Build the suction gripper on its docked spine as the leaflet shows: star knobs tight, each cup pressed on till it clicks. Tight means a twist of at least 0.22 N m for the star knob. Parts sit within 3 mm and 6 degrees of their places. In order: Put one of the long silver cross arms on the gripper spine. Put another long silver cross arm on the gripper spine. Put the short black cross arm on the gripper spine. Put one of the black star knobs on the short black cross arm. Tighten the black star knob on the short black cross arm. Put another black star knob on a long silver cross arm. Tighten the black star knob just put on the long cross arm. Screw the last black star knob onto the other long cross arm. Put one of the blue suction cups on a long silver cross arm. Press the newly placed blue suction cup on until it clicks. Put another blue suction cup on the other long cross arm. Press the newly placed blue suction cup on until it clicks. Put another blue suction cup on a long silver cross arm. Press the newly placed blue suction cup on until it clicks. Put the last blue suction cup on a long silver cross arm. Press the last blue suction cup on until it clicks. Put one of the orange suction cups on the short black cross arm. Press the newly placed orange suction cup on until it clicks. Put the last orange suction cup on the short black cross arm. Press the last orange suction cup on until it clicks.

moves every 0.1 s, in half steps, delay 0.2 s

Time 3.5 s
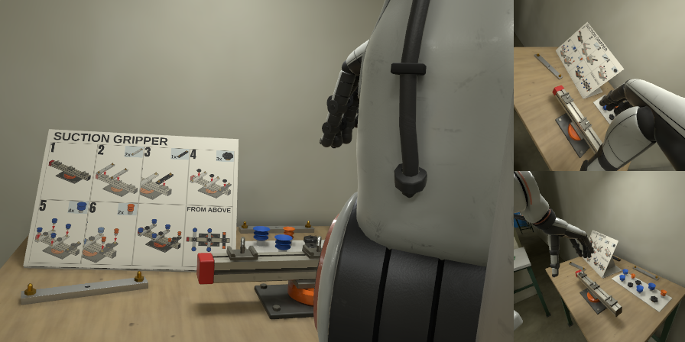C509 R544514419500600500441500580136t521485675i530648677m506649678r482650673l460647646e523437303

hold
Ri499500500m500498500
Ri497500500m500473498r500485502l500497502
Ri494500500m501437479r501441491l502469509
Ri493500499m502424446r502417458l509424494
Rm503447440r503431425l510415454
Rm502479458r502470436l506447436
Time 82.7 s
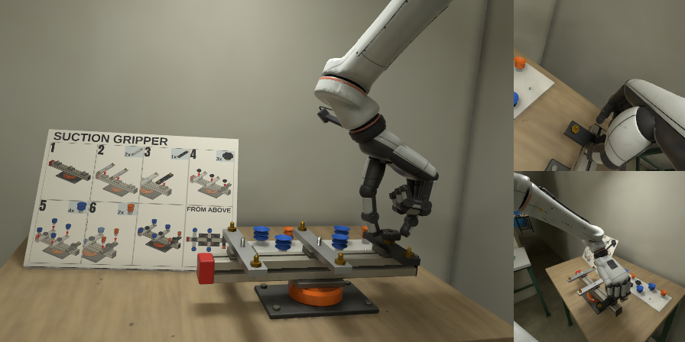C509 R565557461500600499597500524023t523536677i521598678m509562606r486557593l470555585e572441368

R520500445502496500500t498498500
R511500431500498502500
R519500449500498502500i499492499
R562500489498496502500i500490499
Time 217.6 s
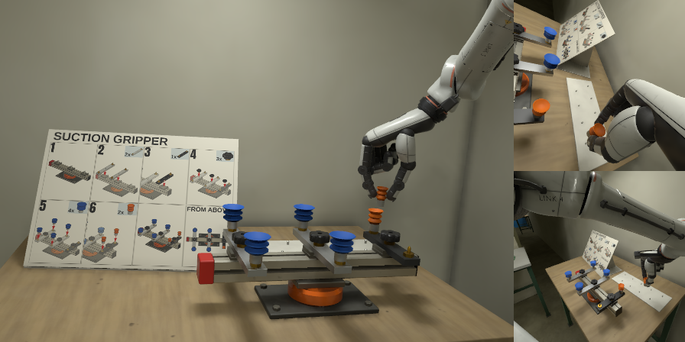C509 R574546493500600502410499544008t522546676i522587677m509564589r486560580l469560573e591448386

R491478400
R491482400494496499500
R491488400
R491492400
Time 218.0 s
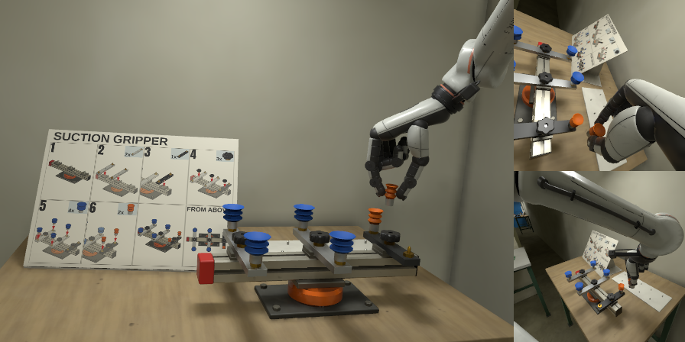C509 R572541474500600502410499543008t522546676i522587677m509564589r486560580l469560573e589441371

R491496400496496501500
R493504400
R493516417
R494524441496498499500
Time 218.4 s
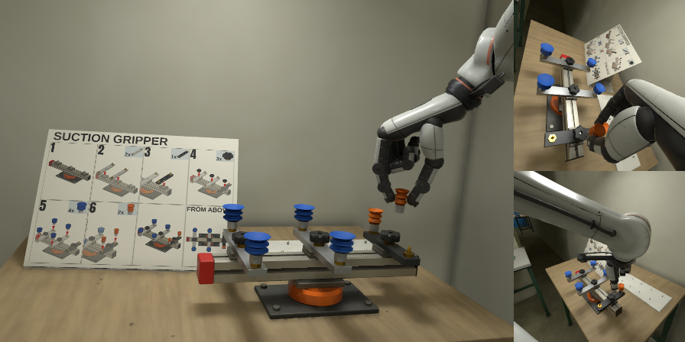C509 R570540450500600501409499540008t522546676i522587677m509564589r486560580l469560573e585437347

R497524467
hold
R500502498
hold
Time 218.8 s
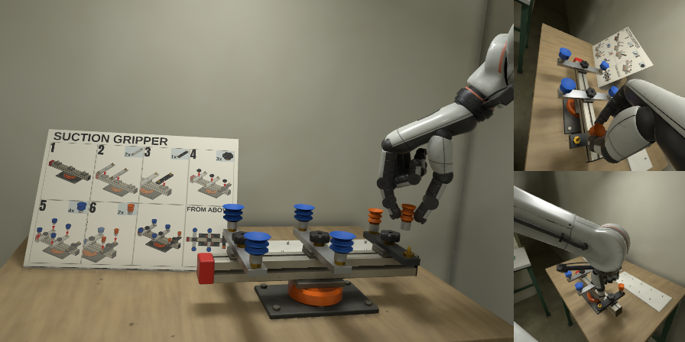C509 R569545441500600501408500540008t522546676i522587677m509564589r486560580l469560573e584437341

hold
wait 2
R500500500
R500502500
hold
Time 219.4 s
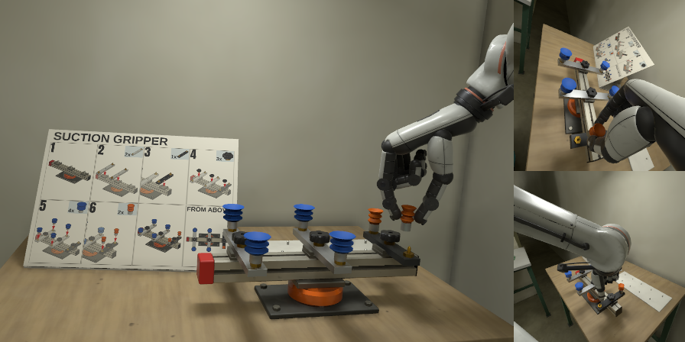C509 R569545441500600500408500540008t522546676i522587677m509564589r486560580l469560573e584437342

R500500500
hold
R500500498
R503510486500500498500
R505518477499500496500
R504522480
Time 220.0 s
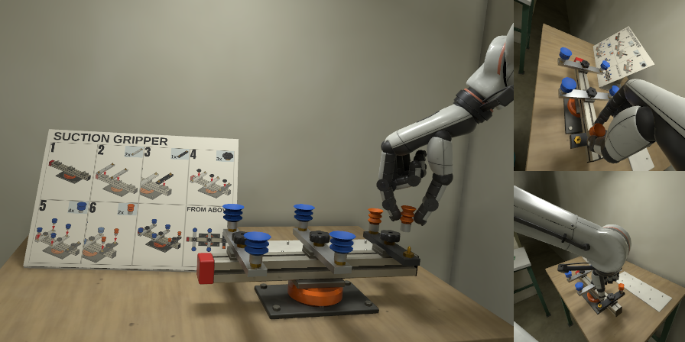C509 R569545441500600500408501540008t522546676i522587677m509564589r486560580l469560573e584437341

R502522490500500498500t499506498r499501499
R503524497
R500520498
R500512500
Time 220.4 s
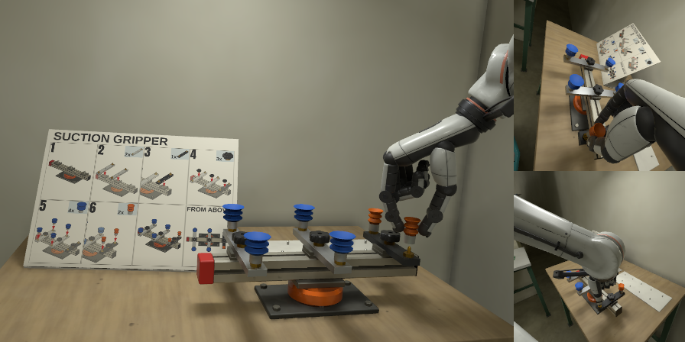C509 R570550438503600499408503540010t521545676i522587678m509564589r486561579l469560572e584437341

hold
hold
hold
Rt500504499i500497499
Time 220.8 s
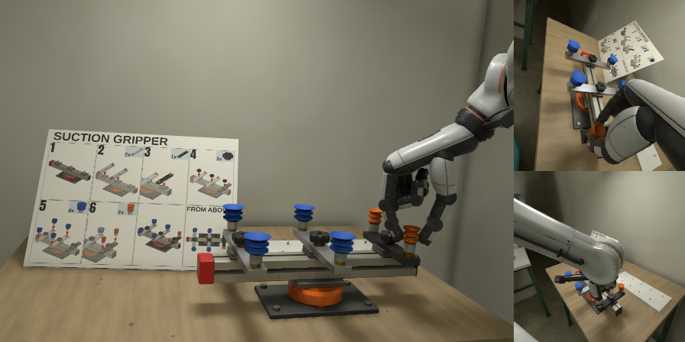C509 R570553438503600499408503540011t521544676i522588678m509564589r485561579l468560572e584437342

Rt500501500i500499500
Rt500499500i500501500
Rt500498500i500501500
Rt500498500i500502500
Rt500497500i500502500
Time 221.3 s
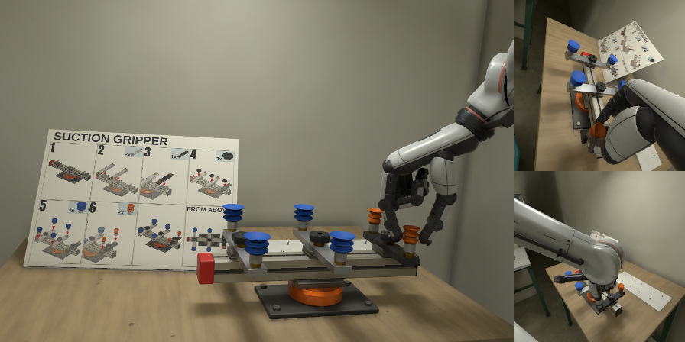C509 R570553438503600499408503540013t521543677i522590678m509564589r485561579l468560572e584437342

Rt501495500i500505500m500497504r500498505l501497503
Rm500499505l500498504
Rm500499511r501496506l501497508
Rt500499500i500502500m500501507r500499508l501499505
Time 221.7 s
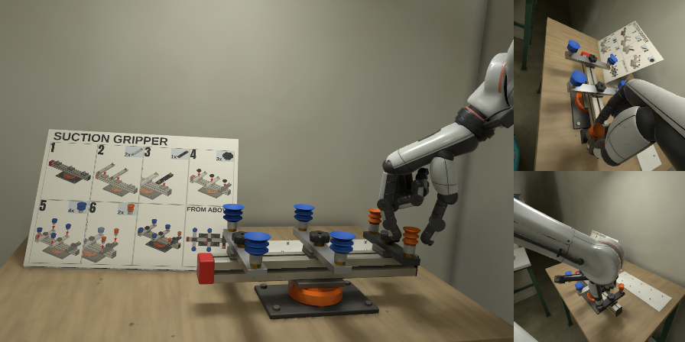C509 R570553438503600499408503540017t521540676i522592678m509563590r485560580l469559573e584437342

R500488498m500500504r500499506
R500466498m499500503r500501505l501500502
R507454497r500500503l501500502
R518462494500500502500m500500503r500500503l500500502
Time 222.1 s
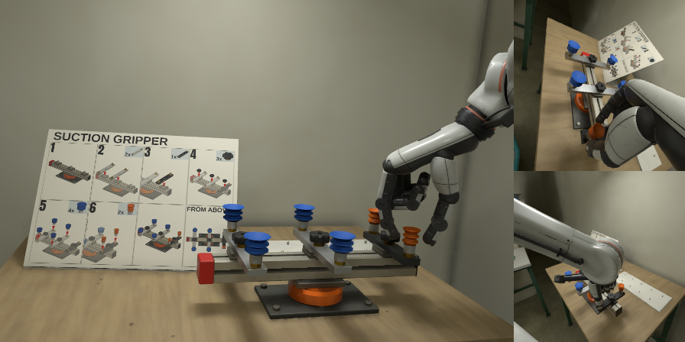C509 R570552438503600499408503540021t521537676i522596678m509562599r486557590l469556580e584437341

R526478491499500504500m500500503l500500502
R533496489499500504500i499499500m500500503
R529512490m500500503l501499502
R513522495
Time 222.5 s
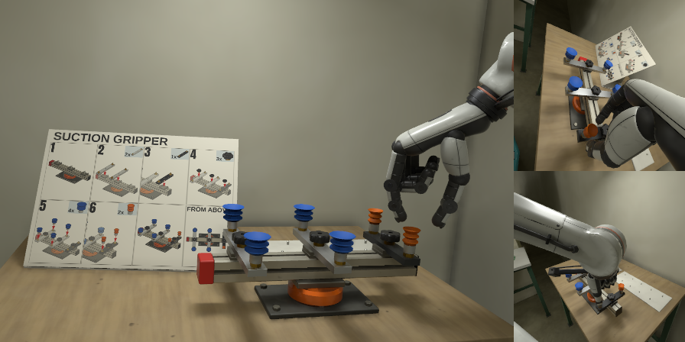C509 R573544437501600500408501540021t521537676i522597678m509562603r486557593l469556583e583437337

R502524498
R500524498
R502528498
hold
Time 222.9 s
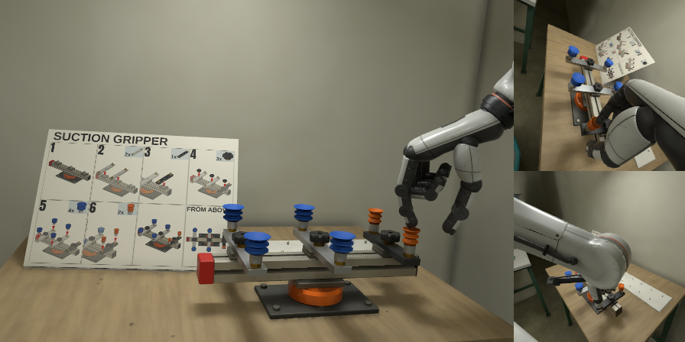C509 R577546435499600500408499540021t521537676i521596678m509562605r486557594l470555585e583437339

R505526497i500502501
Ri500503501
hold
R503516497t500494500i499510501
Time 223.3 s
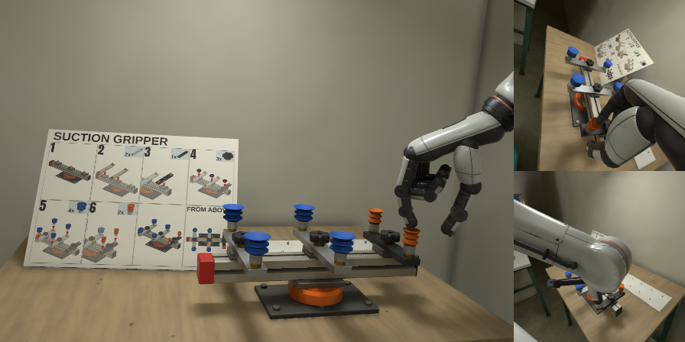C509 R577547435497600501408497540020t521537676i522594677m509562605r486557594l470555585e583437339

R503498497t500488500i499518501
R501470494t500486500i499524501
R500434490i500519500
R502416480i500502500
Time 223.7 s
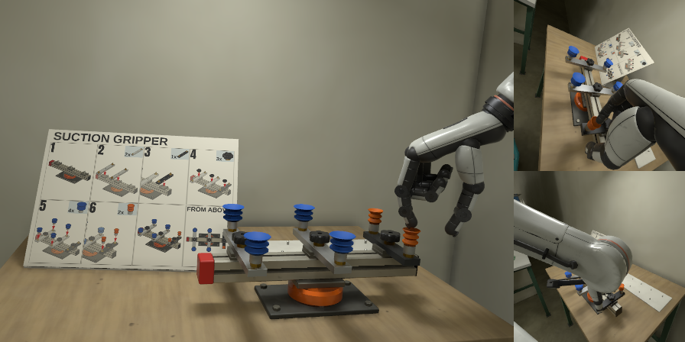C509 R577546435499600500408499540035t521528677i521608678m509562606r486557594l470555585e583437337

R504416472i500494500
R504428472i500493500
R505446477
R503466486
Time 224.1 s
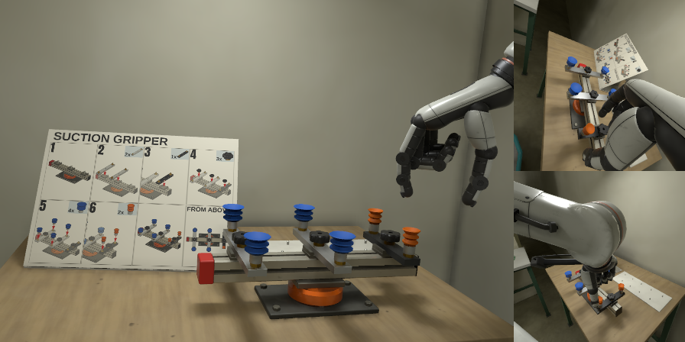C509 R578531431500600501408500540046t521522677i521615678m509562606r486557594l470555585e580438328

hold
R500498500
R500500500
hold
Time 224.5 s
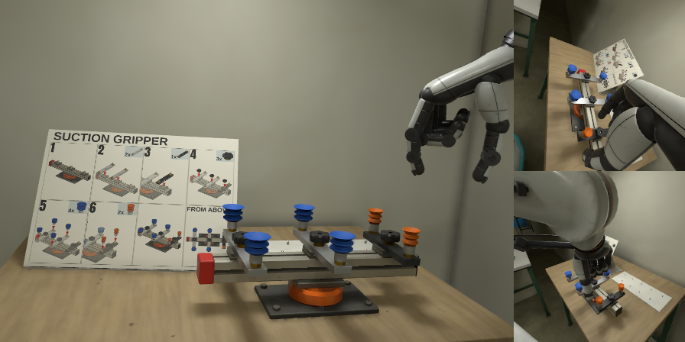C509 R578523428501600500408500540044t521521676i521612678m509562606r486557594l470555585e578439324

hold
hold
hold
hold
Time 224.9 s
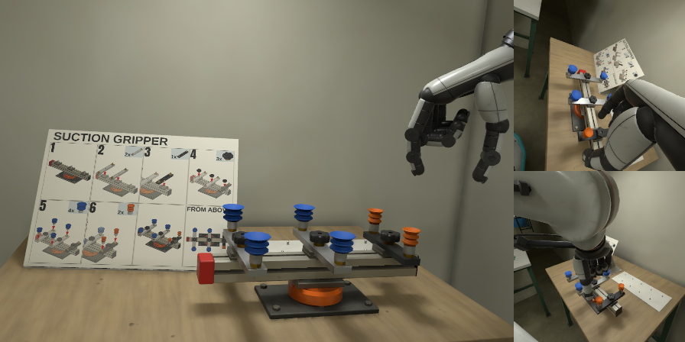C509 R578523428500600500408501540044t521521676i521612678m509562606r486557594l470555585e578439324

hold
hold
hold
hold
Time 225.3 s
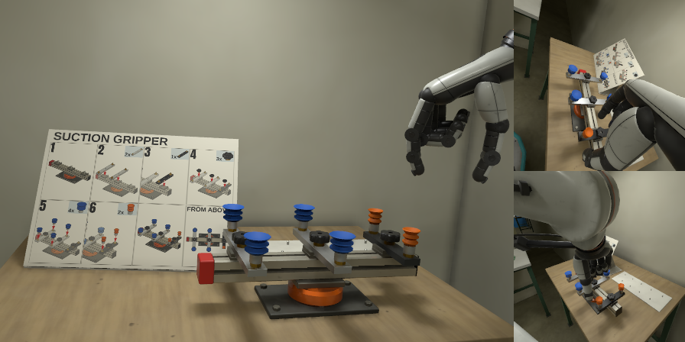C509 R578523428500600500408501540044t521521676i521612678m509562606r486557594l470555585e578439324

done
